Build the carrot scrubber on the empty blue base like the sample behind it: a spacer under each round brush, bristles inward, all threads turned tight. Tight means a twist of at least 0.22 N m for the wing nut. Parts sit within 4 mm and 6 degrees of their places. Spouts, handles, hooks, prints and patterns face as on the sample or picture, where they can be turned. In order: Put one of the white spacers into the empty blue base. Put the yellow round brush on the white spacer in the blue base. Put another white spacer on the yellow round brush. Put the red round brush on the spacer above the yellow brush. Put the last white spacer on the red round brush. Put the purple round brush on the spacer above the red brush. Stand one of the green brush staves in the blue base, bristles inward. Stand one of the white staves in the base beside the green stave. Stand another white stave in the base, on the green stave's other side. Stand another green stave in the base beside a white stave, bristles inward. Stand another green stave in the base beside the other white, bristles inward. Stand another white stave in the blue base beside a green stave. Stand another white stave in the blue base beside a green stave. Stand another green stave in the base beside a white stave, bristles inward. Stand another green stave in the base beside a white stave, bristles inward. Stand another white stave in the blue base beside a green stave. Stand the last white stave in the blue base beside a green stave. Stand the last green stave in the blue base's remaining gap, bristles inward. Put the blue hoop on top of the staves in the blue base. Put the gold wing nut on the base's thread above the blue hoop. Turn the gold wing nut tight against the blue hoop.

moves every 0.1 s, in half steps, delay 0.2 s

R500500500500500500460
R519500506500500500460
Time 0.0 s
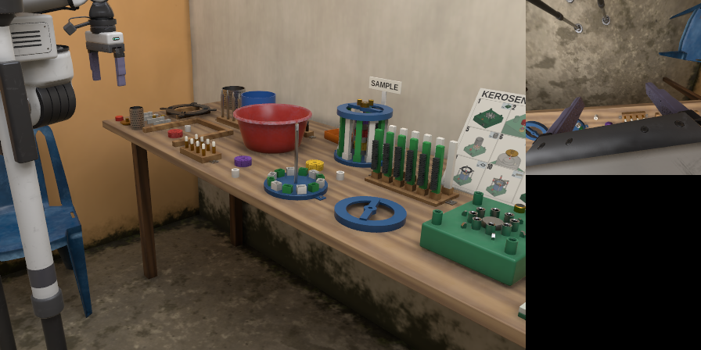C521 R396563593500600500427500568110e312525565

R548502515500502500460
R579504524500504500500
R598506530500506500500
R606506534500506500460e591494583
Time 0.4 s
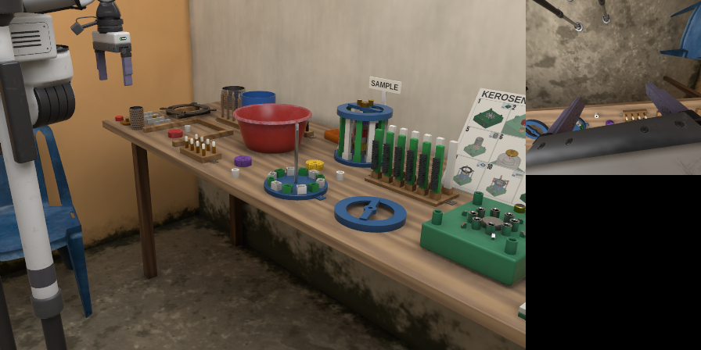C521 R402564595500600500428500569106e315524568

R610506533500506498462e597508585
R610510533500506498500e598508575
R610512533
R608518533502506500500
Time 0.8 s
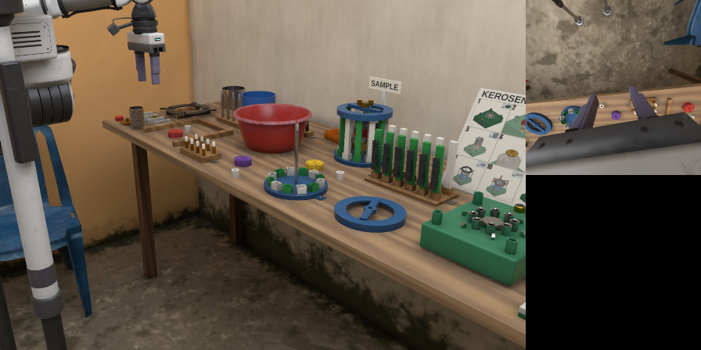C521 R424565602500600499430500572048e333522585

R608524531500506500500
R606532532500506498500
R602542532500506498500
R596554531
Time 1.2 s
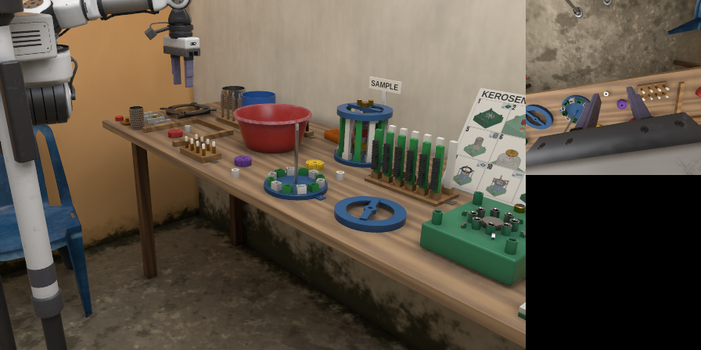C521 R446569609499600499433500574046e354522596

R589566527502504500500
R575582523
R560594518500504498500
R540604514
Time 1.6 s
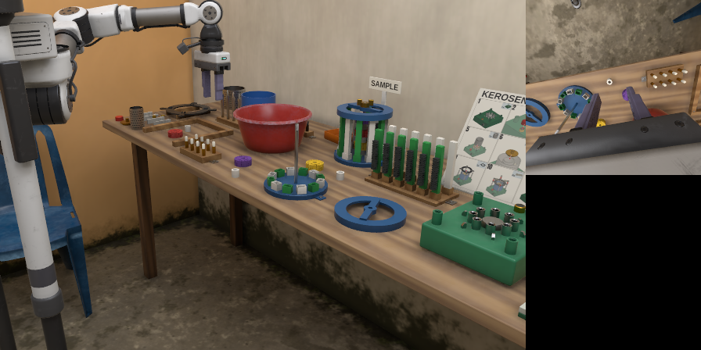C521 R465580614499600500436500577046e373528603

R523610508
R510602503
R504584500
R502554500
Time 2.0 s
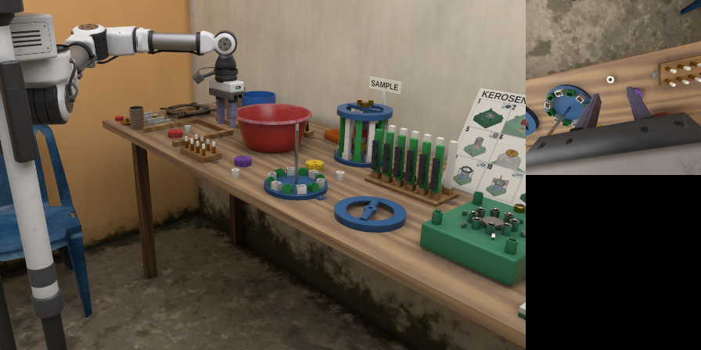C521 R472601617500600499437500578046e382538606

R500524500
hold
hold
hold
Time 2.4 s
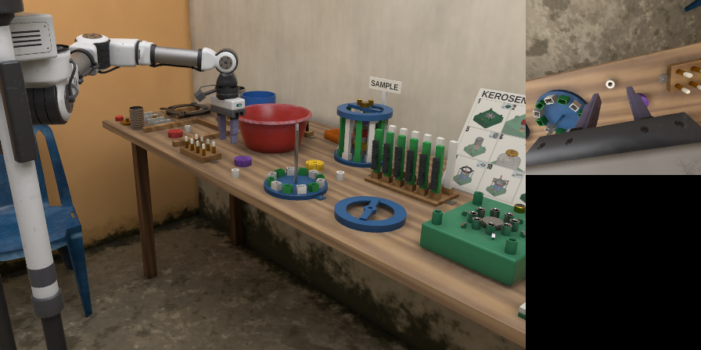C521 R473611617500600500437500578046e383545607

R500502500
R506522499
R512546499
R518562496
R518566496
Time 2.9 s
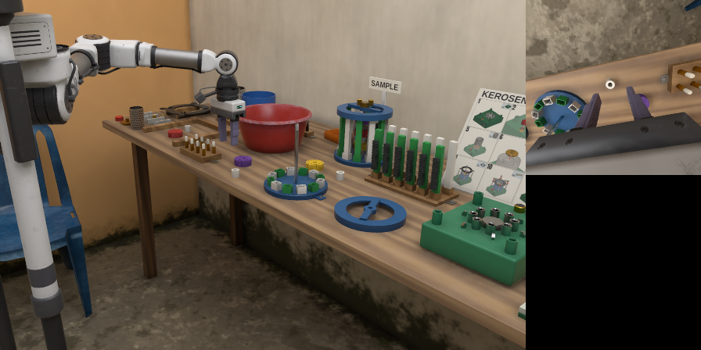C521 R473614617500600500437500578046e383545607

R514562499
R512560499
R506556499
R502552500
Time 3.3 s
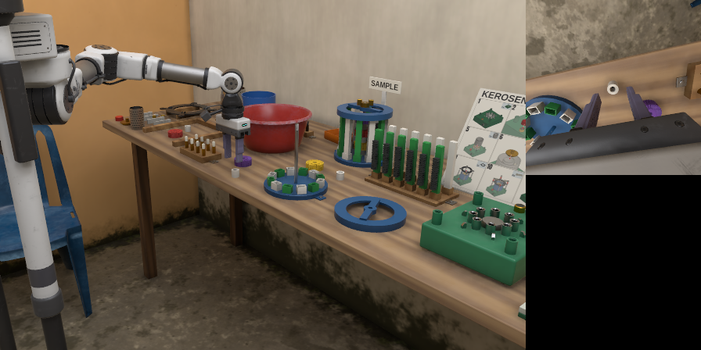C521 R476627617500600500437500578046e387552608

R500530500
hold
R500500500
R500500500
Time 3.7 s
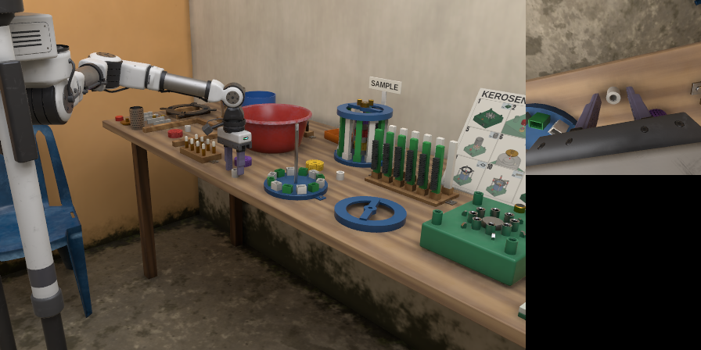C521 R477635617500600500437500578046e388557608

R500500500500500500490
hold
R500502500500500500460
R500502500500500500460
R500502500500500500462
hold
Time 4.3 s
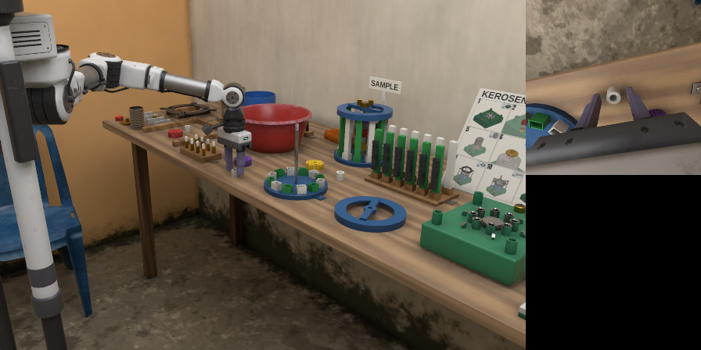C521 R477635616500600500437500578045e388557608

hold
hold
R500466500
R500430500
R504400500
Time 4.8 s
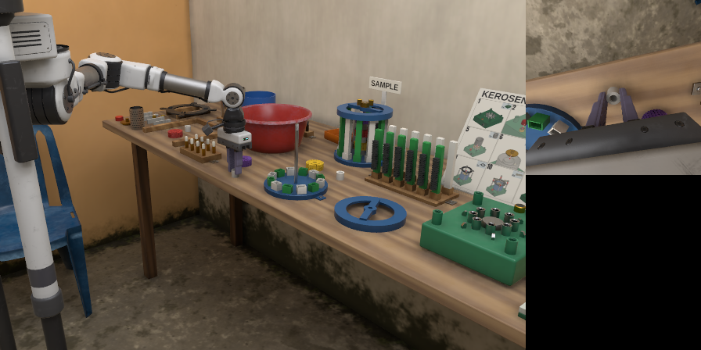C521 R477635616500600500437500578023e388557608

R510390495
R519386492
R531390487
R548398481
